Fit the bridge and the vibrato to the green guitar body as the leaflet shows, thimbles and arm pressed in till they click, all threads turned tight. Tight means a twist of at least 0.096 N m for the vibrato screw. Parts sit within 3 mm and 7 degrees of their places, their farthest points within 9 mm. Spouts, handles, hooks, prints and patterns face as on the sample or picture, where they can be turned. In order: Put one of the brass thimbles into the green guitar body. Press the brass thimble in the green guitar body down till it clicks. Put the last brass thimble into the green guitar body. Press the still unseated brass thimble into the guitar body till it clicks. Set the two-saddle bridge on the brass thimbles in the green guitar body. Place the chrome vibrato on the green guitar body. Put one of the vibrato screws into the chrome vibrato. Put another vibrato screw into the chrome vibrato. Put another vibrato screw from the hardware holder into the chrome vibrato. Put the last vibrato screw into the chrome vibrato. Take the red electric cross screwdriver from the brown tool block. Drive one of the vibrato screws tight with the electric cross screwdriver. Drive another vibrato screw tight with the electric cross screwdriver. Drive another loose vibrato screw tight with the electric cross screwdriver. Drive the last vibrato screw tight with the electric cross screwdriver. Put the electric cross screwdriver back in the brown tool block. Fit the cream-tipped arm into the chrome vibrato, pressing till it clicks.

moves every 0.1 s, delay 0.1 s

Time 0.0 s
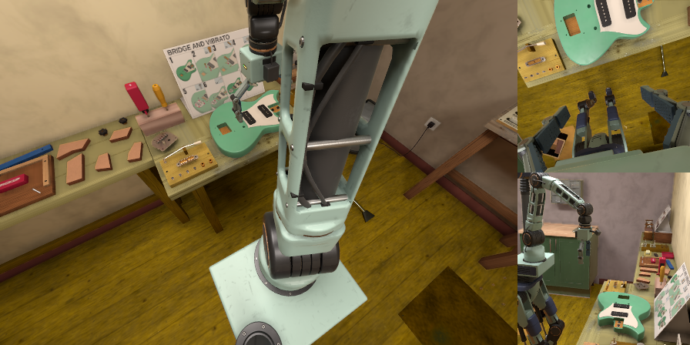C557 R506600369499600500587501549138e519497289

hold
B503502500
B512507501
B525515503
B537522505
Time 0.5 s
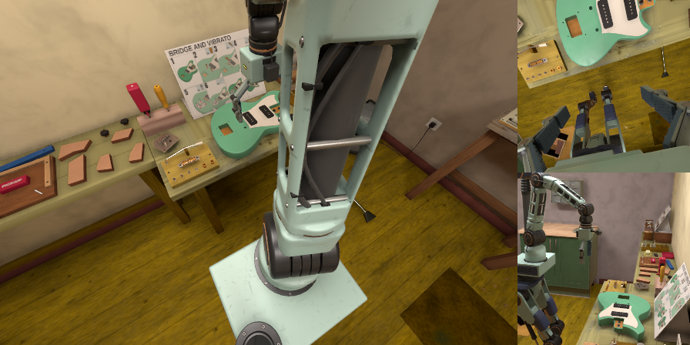C557 R506600370499600500587501549138e518497289

B545527506
B550530506
B552532506
B550531506
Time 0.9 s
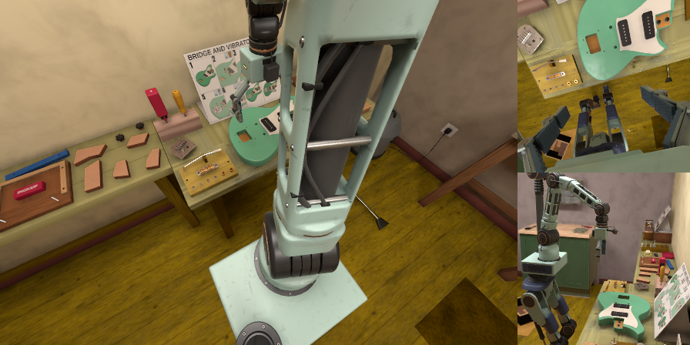C557 R506600369499600500587501549138e519497289

B544527505
B537522504
B527516503
B515509502
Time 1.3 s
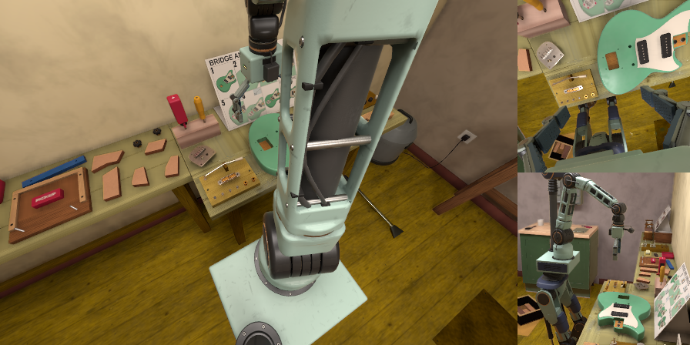C557 R507601369500600500587501549138e520496288

hold
hold
hold
hold
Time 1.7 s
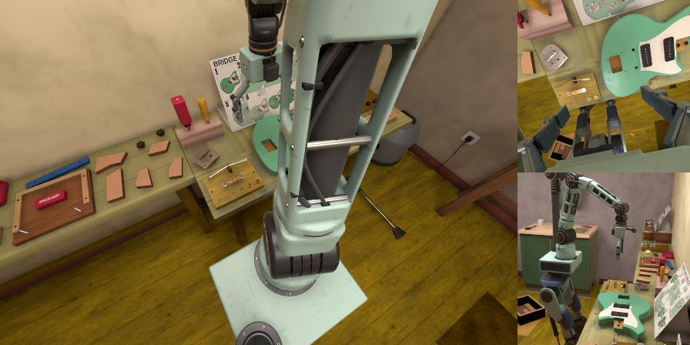C557 R506600369499600500587501549138e519497289

hold
R499511494500488500482
R498522487500477500461
R497527484500471500500
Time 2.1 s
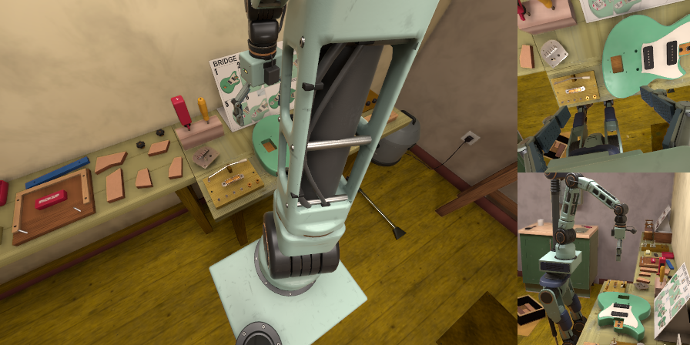C557 R506605367499600500578501563127e519496288

R497527484500470500460
R498529483500469500464
R498528484500470500460
R497528483500469500472
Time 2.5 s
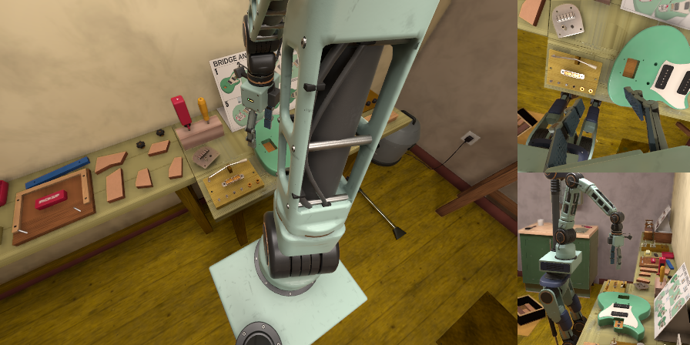C557 R505618360499600500542500591071e519497289

R497528483500469500466
R498528484500470500500
R498528484500470500480
R497528484500470500500
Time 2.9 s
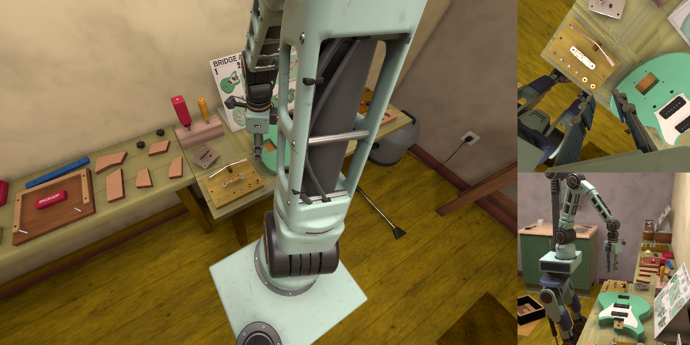C557 R504630352499600500496500600030e519497292

R497529484500470500500
R498530486500472500500
R498532487500475500500
R498533492500485500500
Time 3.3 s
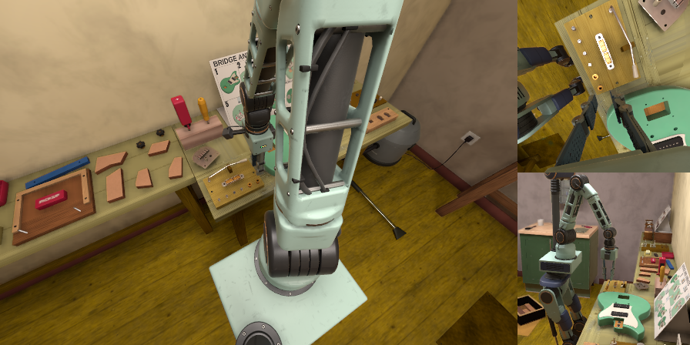C557 R503646346500600500452500588030e518500300

R499531496500495500500
R500520499
R500507500
R500501500
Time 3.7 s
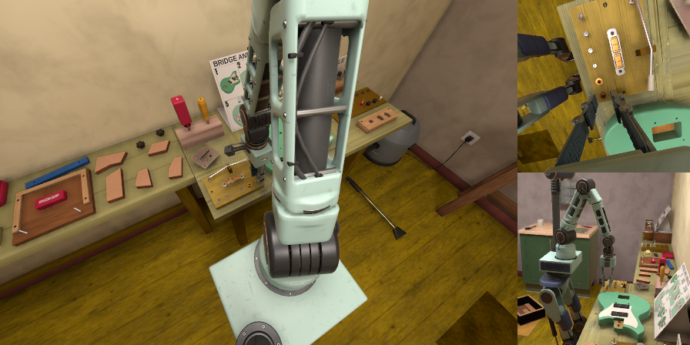C557 R503653345500600500451500587030e517504309

hold
hold
hold
R501506500500500500494
R502512500
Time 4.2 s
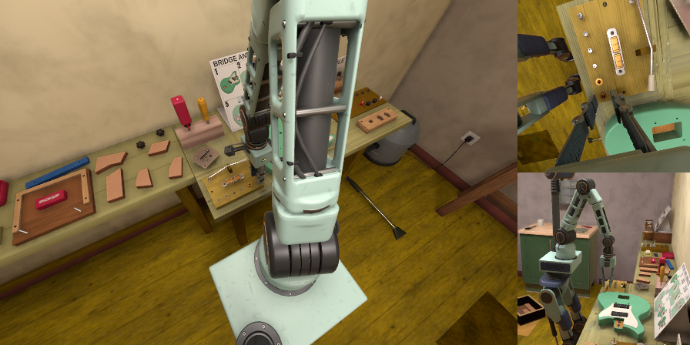C557 R503654345500600500451500587030e517504310

R502510500
R501504500
hold
hold
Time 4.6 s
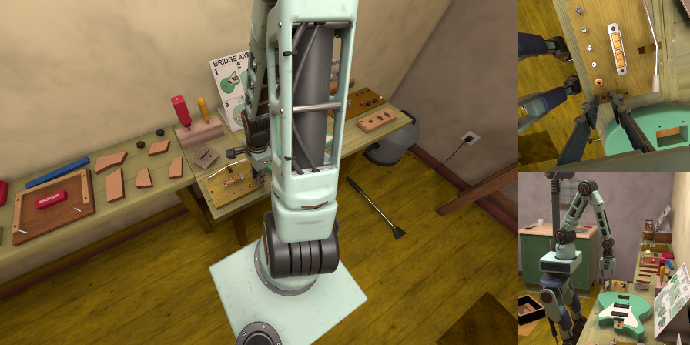C557 R503657345500600500451500587024e516506313

R500500500500500500476
hold
hold
hold
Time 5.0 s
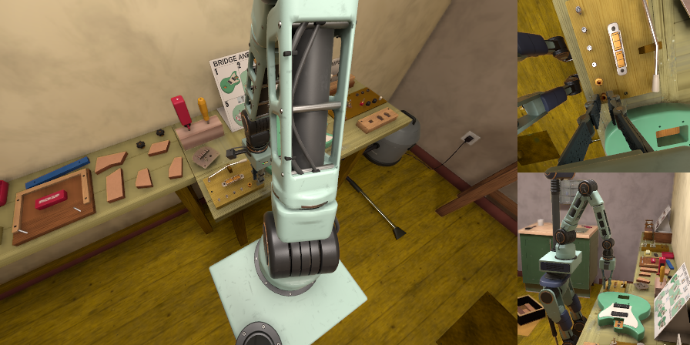C557 R503657345500600500451500587015e516506312

hold
hold
hold
hold
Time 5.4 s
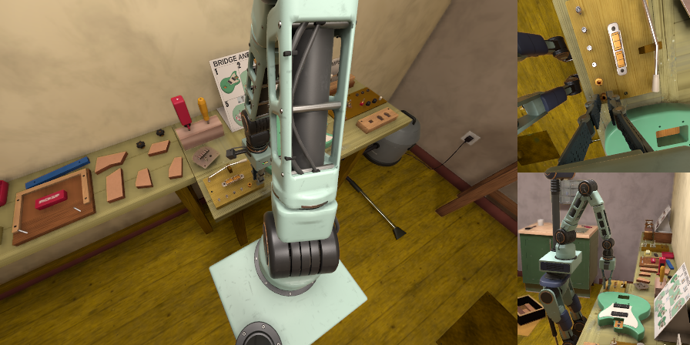C557 R503657345500600500451500587014e516506312

R500487500
R501473501
R508466509
R516469520
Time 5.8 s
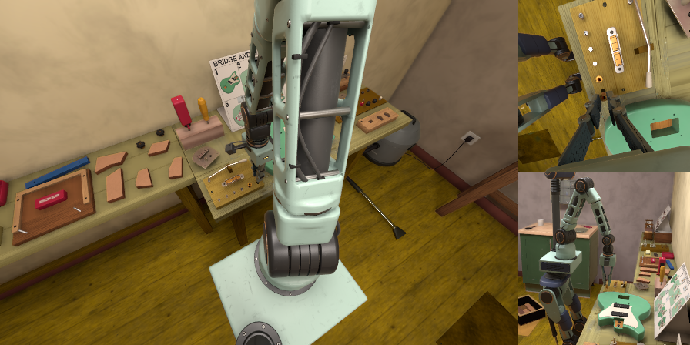C557 R506645348500600500451499587014e519501304

R524480531
R530492538500501500500
R533499541
R532501540
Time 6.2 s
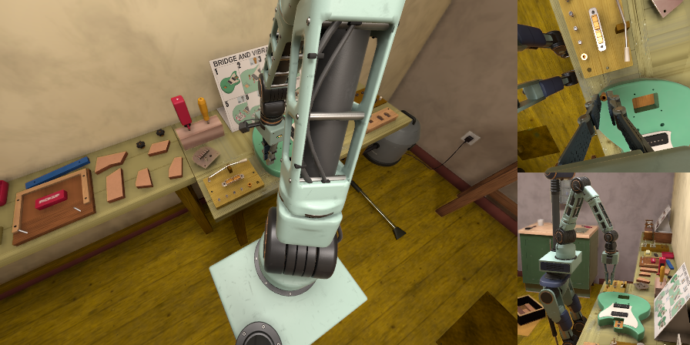C557 R517642362499600500452500588014e525503307

R532501540
R532500541
R532501541
R530503538
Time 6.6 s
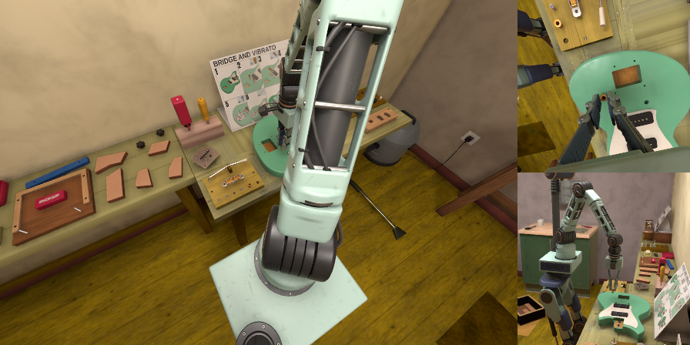C557 R532642382499600500452500588014e531509318

R522510528
R514516518
R506513508
R501506502
